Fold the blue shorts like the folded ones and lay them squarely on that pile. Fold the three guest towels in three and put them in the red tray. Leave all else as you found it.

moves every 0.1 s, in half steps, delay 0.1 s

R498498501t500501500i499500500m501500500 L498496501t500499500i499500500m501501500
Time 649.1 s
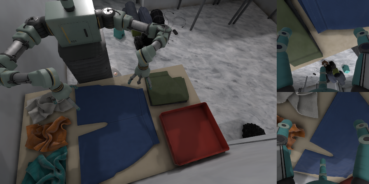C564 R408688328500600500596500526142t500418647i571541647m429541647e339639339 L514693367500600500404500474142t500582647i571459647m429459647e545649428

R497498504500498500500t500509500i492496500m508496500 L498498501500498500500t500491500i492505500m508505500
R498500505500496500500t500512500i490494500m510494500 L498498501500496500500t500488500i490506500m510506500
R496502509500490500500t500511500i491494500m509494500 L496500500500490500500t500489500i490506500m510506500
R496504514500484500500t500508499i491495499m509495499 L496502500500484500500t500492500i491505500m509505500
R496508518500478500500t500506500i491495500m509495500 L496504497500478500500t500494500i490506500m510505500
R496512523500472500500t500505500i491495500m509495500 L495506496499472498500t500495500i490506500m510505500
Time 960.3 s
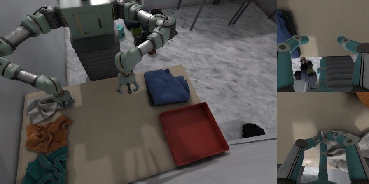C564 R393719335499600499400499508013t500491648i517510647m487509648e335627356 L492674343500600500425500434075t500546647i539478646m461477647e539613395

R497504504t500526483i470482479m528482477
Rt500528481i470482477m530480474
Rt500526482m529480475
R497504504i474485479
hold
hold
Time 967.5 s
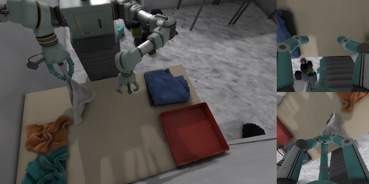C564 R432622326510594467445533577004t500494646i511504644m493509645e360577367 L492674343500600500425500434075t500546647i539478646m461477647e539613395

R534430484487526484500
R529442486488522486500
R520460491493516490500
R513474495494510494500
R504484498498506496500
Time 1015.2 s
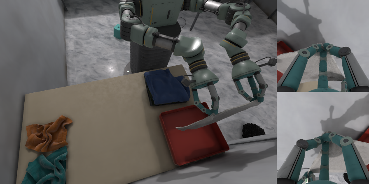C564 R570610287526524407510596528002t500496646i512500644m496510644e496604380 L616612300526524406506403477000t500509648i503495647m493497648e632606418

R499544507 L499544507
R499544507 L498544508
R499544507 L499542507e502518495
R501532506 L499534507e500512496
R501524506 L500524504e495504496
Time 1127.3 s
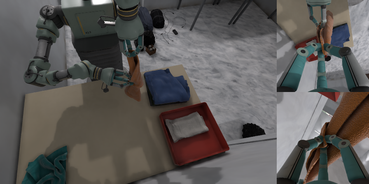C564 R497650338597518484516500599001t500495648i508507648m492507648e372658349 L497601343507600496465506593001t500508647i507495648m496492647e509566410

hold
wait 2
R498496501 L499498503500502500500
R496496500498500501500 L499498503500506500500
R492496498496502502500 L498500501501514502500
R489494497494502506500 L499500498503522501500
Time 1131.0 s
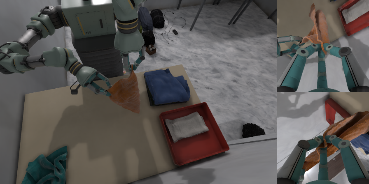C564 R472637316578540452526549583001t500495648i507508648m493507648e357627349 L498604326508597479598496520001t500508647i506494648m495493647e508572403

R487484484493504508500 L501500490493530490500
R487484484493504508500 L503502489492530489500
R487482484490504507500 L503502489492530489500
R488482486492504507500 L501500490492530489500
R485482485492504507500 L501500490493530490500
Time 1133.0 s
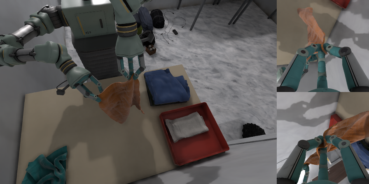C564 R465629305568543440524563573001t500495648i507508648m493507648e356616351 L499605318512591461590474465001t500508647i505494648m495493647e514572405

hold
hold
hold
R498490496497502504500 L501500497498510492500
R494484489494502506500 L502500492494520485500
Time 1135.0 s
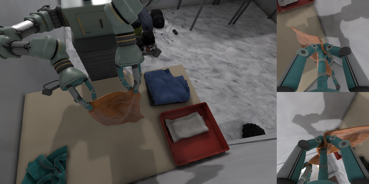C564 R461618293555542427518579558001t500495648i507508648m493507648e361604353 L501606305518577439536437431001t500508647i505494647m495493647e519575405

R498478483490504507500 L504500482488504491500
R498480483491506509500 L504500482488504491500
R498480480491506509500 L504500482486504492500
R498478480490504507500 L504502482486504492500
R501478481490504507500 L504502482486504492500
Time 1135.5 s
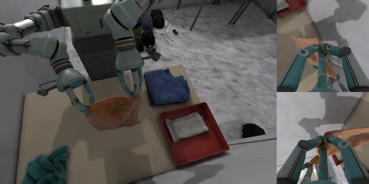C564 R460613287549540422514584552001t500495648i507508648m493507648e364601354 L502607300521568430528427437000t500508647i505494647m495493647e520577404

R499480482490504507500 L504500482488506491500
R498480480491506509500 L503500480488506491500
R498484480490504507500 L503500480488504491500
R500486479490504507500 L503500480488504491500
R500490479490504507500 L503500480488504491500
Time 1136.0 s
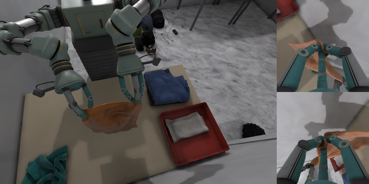C564 R460610282544537418510588545001t500495648i507508648m493507648e368599354 L503607295523560423520420443000t500508647i505494647m495493647e521579403

R500492479491506509500 L503500480488506491500
R500494479491504509500 L505500479486504492500
R502494478490504507500 L505500479485502494500
R502496478490504507500 L505502479484500495500
R502498478490506507500 L502502478484500495500
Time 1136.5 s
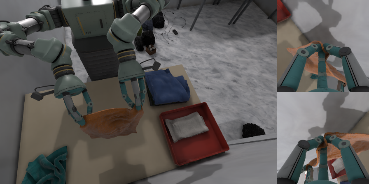C564 R460609276539534415506592539001t500495648i507509648m493507648e372598354 L504607289524551417514414451000t500508647i505494647m495493647e522581401

R500498479491506509500 L504502477484500495500
R499498478491506509500 L505500479485500497500
R501498477490504507500 L505500479485500497500e495516482
R501500477490504507500 L504500477485500497500
R501500477490504507500 L504500477485500494500
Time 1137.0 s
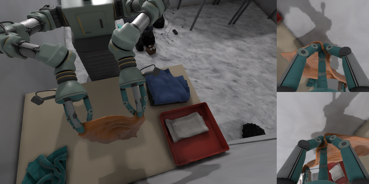C564 R460609271534531411501594533001t500495648i507509648m493507648e376598353 L505608283525540412511408462000t500508647i505494647m495493647e522584399

R501498477490504510500 L504502477485500494500
R503498476491504509500 L504500477485500494500
R504498477490504507500 L505500479485500497500
R502498478492504507500 L504498482486500496500
R500498484492504507500 L503500485489500497500
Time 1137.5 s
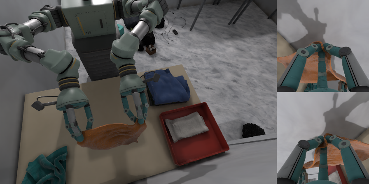C564 R460609264529527408496596527001t500496648i507509648m493507648e381600353 L506608277527529408508404472000t500508647i505494647m495493647e521587396

R501498490 L501500490492500498500
R500498496496502502500 L500498496495500498500
R500498500
hold
L499498503
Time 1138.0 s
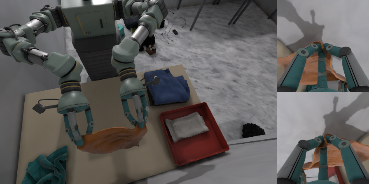C564 R461609262527525407494597524001t500496647i507509648m493507648e384600352 L506609275527524407506403477000t500508647i505494647m495493647e521590394

hold
hold
hold
hold
hold
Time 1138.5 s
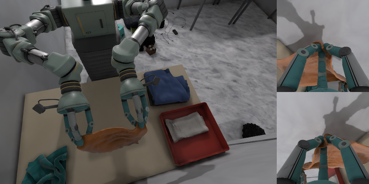C564 R461609262527525407494597524001t500496647i507509648m493507648e384601352 L506609275527524407506403477000t500508647i505494647m495493647e521590394

hold
hold
hold
hold
hold
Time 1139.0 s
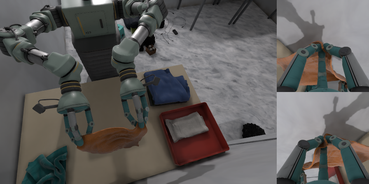C564 R461609262527525407494597524001t500496647i507509648m493507648e384601352 L506609275527524407506403477000t500508647i505494647m495493647e521590394

hold
B500504500
B500511500
B500521500
B500530501
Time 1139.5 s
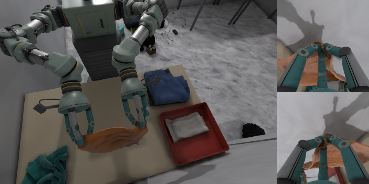C564 R462609262527525407494597524001t500496647i507509648m493507648e385601353 L507609275527524407506403476000t500508647i505494647m495493647e523590395

B499538501
B499545501
B499552501
B500558501
B500562501
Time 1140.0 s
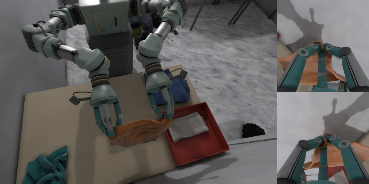C564 R483609268527525407494597524001t500496647i507509648m493507648e406600358 L529609282527524407507403477000t500508647i505494647m495493647e544590401

L504498503 B500565501
B499568501
R500496504 B499569501
B499569501
B499567501
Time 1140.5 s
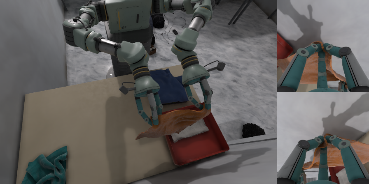C564 R522609279527525407494597524001t500496647i507509648m493507648e440601368 L567609292527524407507403477000t500508647i505494647m495493647e578590410

B499565501
B500561501
B500556501
B500550501
B499543501
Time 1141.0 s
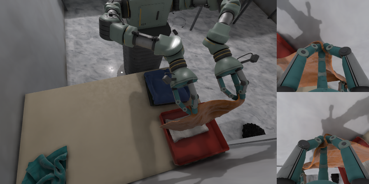C564 R555609288528525407493597524001t500496647i507509648m493507648e473601377 L600609302528524407507403477000t500508647i505494647m495493647e610590420

B499536500
B500527500
B500518500
B500509501
hold
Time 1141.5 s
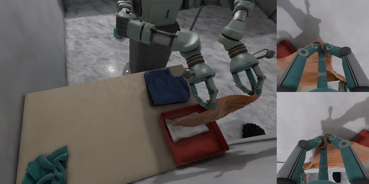C564 R570609293528525407493597524001t500496647i507509648m493507648e490601382 L615609306528524407507403477000t500508647i505494647m495493647e627590425

hold
hold
hold
hold
hold
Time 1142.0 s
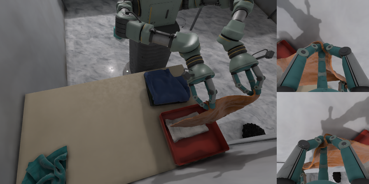C564 R569609292528525407494597524001t500496647i507509648m493507648e491601382 L614609306528524407507403477000t500508647i505494647m495493647e628590425

hold
hold
hold
hold
hold
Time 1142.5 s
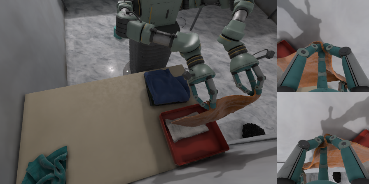C564 R569609292528525407493597524001t500496647i507509648m493507648e491601382 L615609306528524407507403477000t500508647i505494647m495493647e628590425

hold
hold
hold
hold
hold
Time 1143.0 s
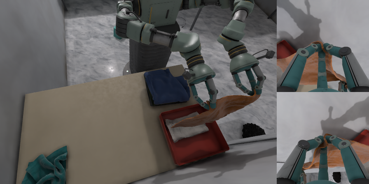C564 R569609292528525407493597524001t500496647i507509648m493507648e491601382 L615609306528524407507403477000t500508647i505494647m495493647e628590425

hold
hold
hold
hold
hold
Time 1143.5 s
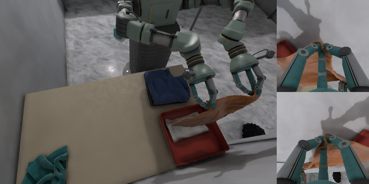C564 R569609292528525407493597524001t500496647i507509648m493507648e491601382 L615609306528524407507403477000t500508647i505494647m495493647e628590425

hold
hold
hold
hold
hold
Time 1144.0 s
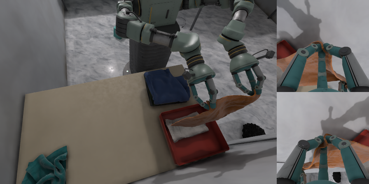C564 R569609292528525407493597524001t500496648i507509648m493507648e491601382 L615609306528524407507403477000t500508647i505494647m495493647e628590425

hold
hold
hold
hold
R498498501 L501498502
R499498498 L500498500
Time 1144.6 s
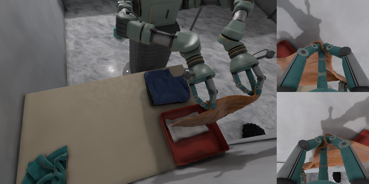C564 R569609292528525407493597524001t500496647i507509648m493507648e491601382 L615609306528524407507403477000t500508647i505494647m495493647e628590425

R501502493 L502500495
R501504490 L500502488
R501508486498502501500 L503504485497502499500
R501510481497502499500 L504506482
R500512479497502499500 L506508481497502499500
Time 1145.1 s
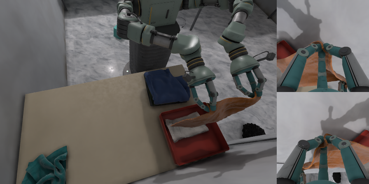C564 R569610290528525407493597524001t500496647i507509648m493507648e492602381 L615609304528524407507403477000t500508647i505494647m495493647e627592424

R500514479497502499500 L506510481
R501516481 L504510482497502499500
R501516481496502500500 L503512485
R503518485 L502514487497502499500
R501520486 L501514490
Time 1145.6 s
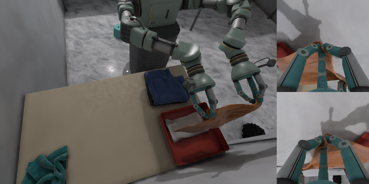C564 R570614285527523406494597522001t500496647i507509648m493507648e496606380 L616612299527522406506403478000t500508647i505494647m495493647e626596421

R500520487497500499500 L501518490497500499500
R500520487497500499500 L502518492497500499500
R499524489497500499500 L502520492497500499500
R500522491496500500500 L502520495496500500500
R501522493 L501518497
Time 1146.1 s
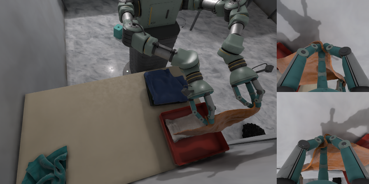C564 R570619281526521406494598520001t500496647i507509648m493507648e498611379 L617617296526521406505402480000t500508647i505494647m495493647e625600418

R500518496497500499500 L502516499497500499500
R499510498 L503512501
R498506501 L501506502
hold
hold
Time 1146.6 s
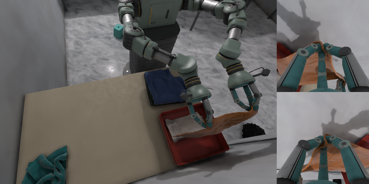C564 R570623279526519406495598519001t500496647i507509648m493507648e498614378 L617621294526519405505402481000t500508647i505494647m495493647e626603417

hold
hold
hold
hold
hold
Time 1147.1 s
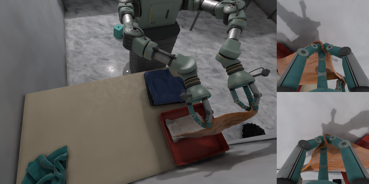C564 R570624279526519406495598519001t500496647i507509648m493507648e498615378 L617621294526519405505402481000t500508647i505494647m495493647e626604417

hold
hold
hold
hold
hold
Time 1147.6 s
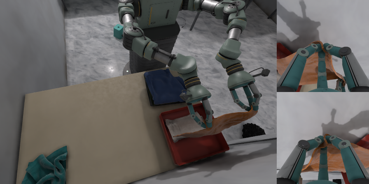C564 R570624279526519406495598519001t500496647i507509648m493507648e498615378 L617621294526519405505402481000t500508647i505494647m495493647e626604417

hold
hold
hold
hold
hold
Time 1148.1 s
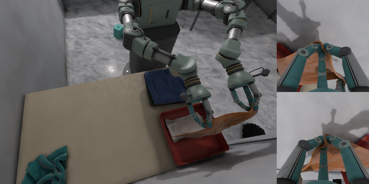C564 R570624279526519406495598519001t500496647i507509648m493507648e498615378 L617621294526519405505402481000t500508647i505494647m495493647e626604417

hold
hold
hold
hold
hold
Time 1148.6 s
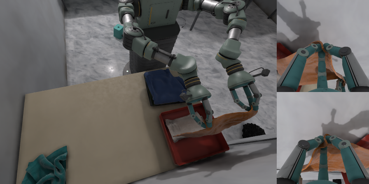C564 R570624279526519406495598519001t500496647i507509648m493507648e498615378 L617621294526519405505402481000t500508647i505494647m495493647e626604417

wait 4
R499498503 L498500505
R501500502 L498500508
R501504502 L498504513
R503506501e517504502 L499506514
R502510499e517504502 L498512517
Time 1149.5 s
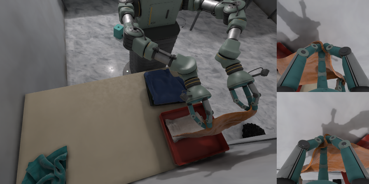C564 R571624278526519406495598519001t500496647i507509648m493507648e499615378 L617621295526519405505402481000t500508647i505494647m495493647e626603417

R502514499e517504502 L495516516
R499520503e512512498 L496520514
R498524505e508514498 L497524511
R495524507503502501500e505518497 L498524508503500501500
R496520509e504512500 L496520509
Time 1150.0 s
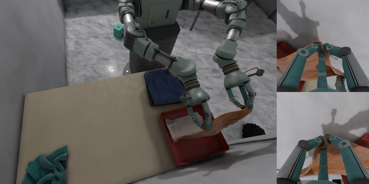C564 R571628278526519406495598519001t500496647i507509648m493507648e500615378 L617625297526519405505402481000t500508647i505494647m495493647e629604418

R494514515505500502500e501508497 L496516514505500502500
R494510519505500502500e496502500 L495512516505500502500
R493506524505500502500 L495506521505500502500
R492506527505500502500 L492506523505500502500
R491506530506500503500 L492504527505500502500e500488504
